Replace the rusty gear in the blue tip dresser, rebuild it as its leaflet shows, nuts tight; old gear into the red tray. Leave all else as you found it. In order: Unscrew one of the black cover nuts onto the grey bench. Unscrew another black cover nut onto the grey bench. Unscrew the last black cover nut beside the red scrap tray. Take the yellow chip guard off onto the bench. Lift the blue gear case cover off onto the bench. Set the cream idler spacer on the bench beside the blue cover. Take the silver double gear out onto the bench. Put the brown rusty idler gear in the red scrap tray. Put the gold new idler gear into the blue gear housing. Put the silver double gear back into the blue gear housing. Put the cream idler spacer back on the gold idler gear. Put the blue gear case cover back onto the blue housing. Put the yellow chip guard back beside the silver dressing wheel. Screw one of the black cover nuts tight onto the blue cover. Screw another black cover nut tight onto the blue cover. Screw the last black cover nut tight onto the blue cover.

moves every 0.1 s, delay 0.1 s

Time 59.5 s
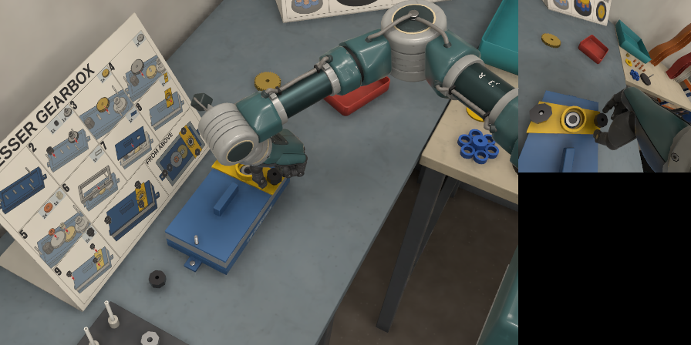C553 R506744432500600500580500561023t515520624i515573625m507543574r490540566l478539559e558680447

hold
Rt500503500i500497500e497490499
Rt500504500i500495500
R500499499
R501500499500499500500t500503500i500495500
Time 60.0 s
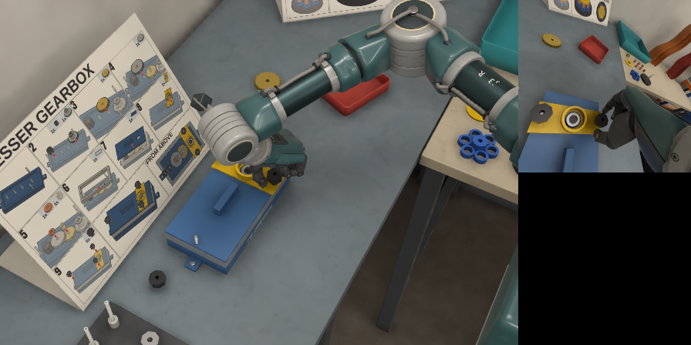C553 R506744432500600500579500561020t515522624i515571625m507543574r490540566l478539559e558677447

R501500499501497500500t500503500i500495500
R501500499501494500500i500495500
R500499499500489500500t500503500i500498500
R500499499500481500500t500503501i500501500
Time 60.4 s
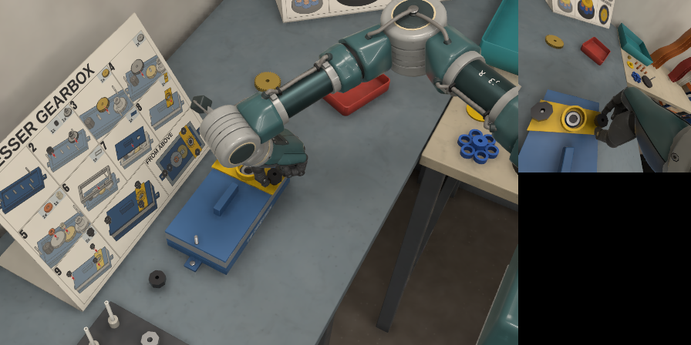C553 R506744432500600500577500564014t515525624i515566626m507543574r490540566l478539559e558677447

R500499499500466501500t500504501e511488507
R500499499500452501500t500502500i501494499
R500499499501445500500t500508498i502487497m500500498r500500498l501501499
R501500499501444500500t500514495i503481494m500500497r500500497l501501497e533486515
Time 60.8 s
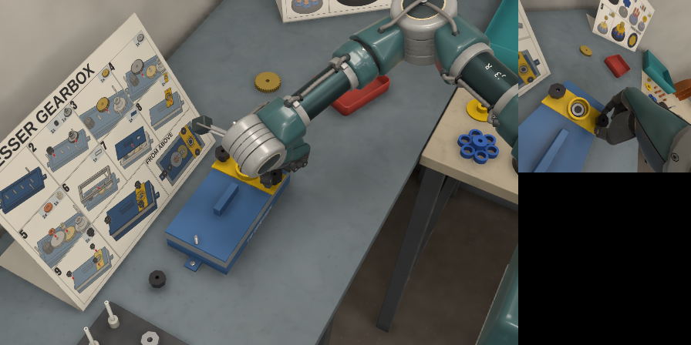C553 R506744432500600500538501592013t516527625i515567626m507544574r490540566l478539559e563672450

R500499499500444500500t500516494i503482494m500500497
R500499499500444500500t500518495i503482495m500500497r500500497l501500498e546491515
R500499499500444500500i502483495m500500497r500500497l501500498
R500499499500444501500m500500497l500500498e553496511
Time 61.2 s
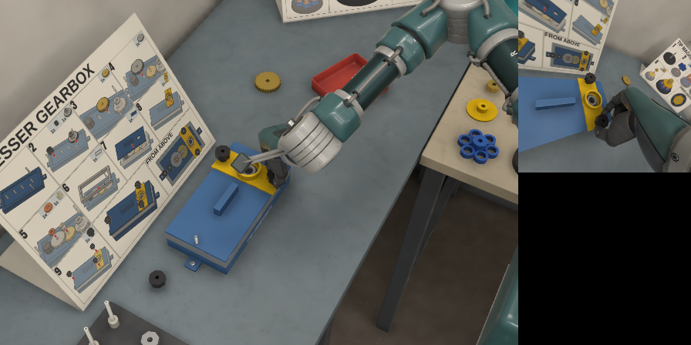C553 R506744432501600500457501591011t517527624i516563625m507544571r490540563l479540556e579667456

R500499499500447501500t500518495m500500497r500500497l500500498
R501499499500451500500
R500500500500458500500m500500497r500501497l500501498e524493501
R500500500499465500500
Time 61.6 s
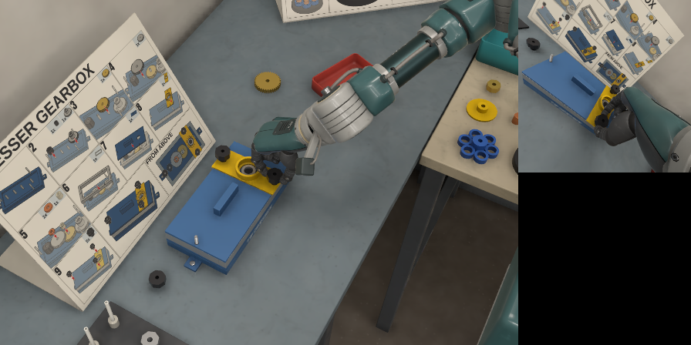C553 R506744432501600501406501534011t517528624i515564626m507544567r490540560l479540554e598666459

R500499500499470500500m500500497r500501498l500501498
R500500500499472500500
R500500500499473500500t499517494m500501498r500501498l500501499
R500499500499473500500e501508501
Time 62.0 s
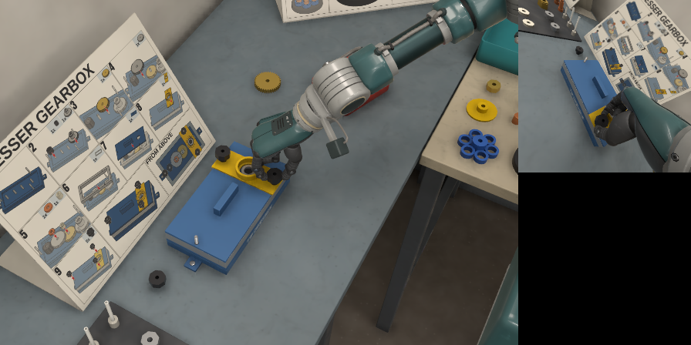C553 R506744432501600501401501487011t517528624i515564625m507544564r490541557l478541552e601662459

R500499499499474500500
R500499499499474500500
R500499499500470500500
R500499499499462500500
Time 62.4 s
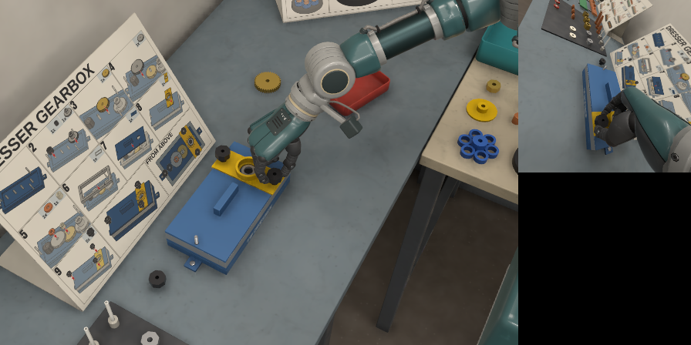C553 R506744432500600501413500450011t517528624i515564625m507545563r490542556l478542551e600666460

R500499499499456500500t498517495i503482494r500501500e472513498
R500498499499451500500
R499498499500447499500
R499499498500444499500e448507488
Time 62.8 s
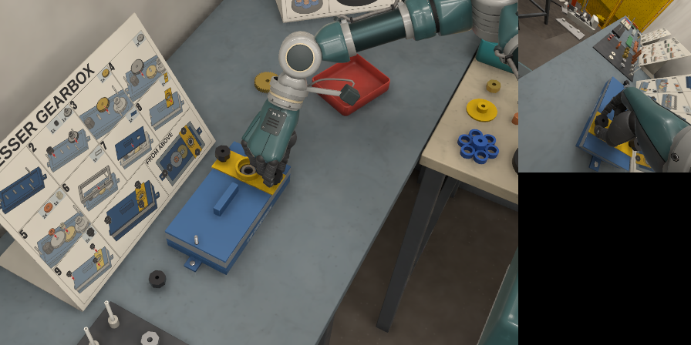C553 R506744432499600501459500409011t517528624i515564625m507545563r490543556l478542551e590671459

R499498498500443499500
R499498498500444499500
R499499498500444499500e455500480
R499499498500444499500
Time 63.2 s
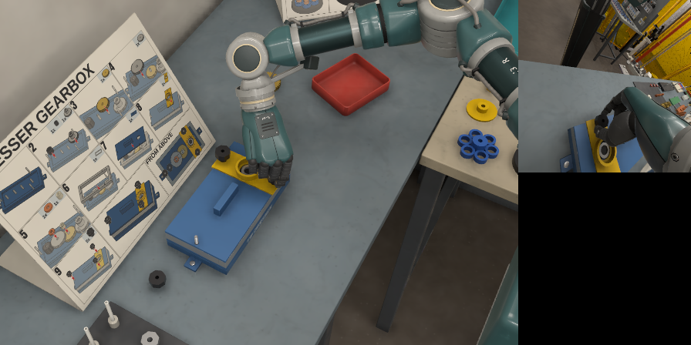C553 R506744432499600500540501408011t517528624i515564625m507545563r490543556l478542551e570674453

R499498498500446499500e466495481
R499498497500464499500
hold
hold
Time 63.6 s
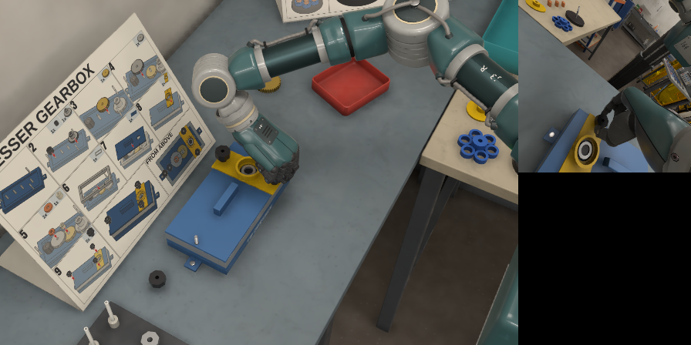C553 R506744432500600499590500457011t517528624i515564625m507545563r490543556l478542551e558672447

R499499497501500500500t497517495
hold
hold
R500499498500500500500
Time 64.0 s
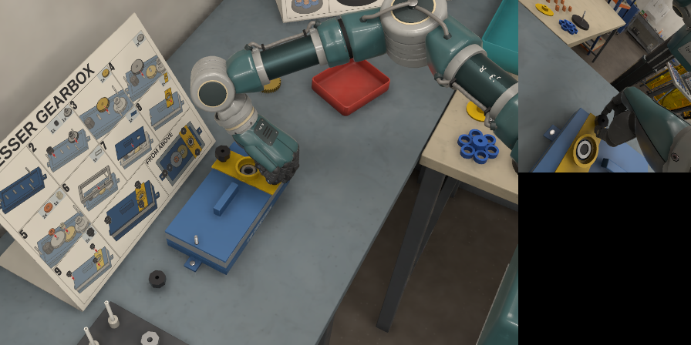C553 R506744432500600500591500459011t516528624i515564625m507545563r490543556l478542551e557672447

hold
R500499498
hold
R501499499500500500500
